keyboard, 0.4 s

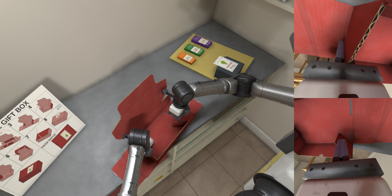R 80 799 410, -10 98 -14, 63 17 76, 0. L -81 857 258, 3 100 -3, 64 0 77, 3. Base. Camera 880, -7 83 55, 100 8 0

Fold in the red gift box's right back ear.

R> d17 r33 w58 k9 q7 j3 L> x3
